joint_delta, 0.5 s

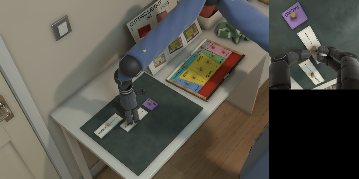R joints 120 -4 -111 92 -65 31 43, 673 245 35, -4 0 -100, -81 58 3, 17, tips 0 -21 159, 15 19 160, -15 19 160. Torso joints 442. Camera -47 860 1313, 48 -44 -76, -75 -66 -9

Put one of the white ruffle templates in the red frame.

R492500498503503491503490t500505500i500495500m500495500
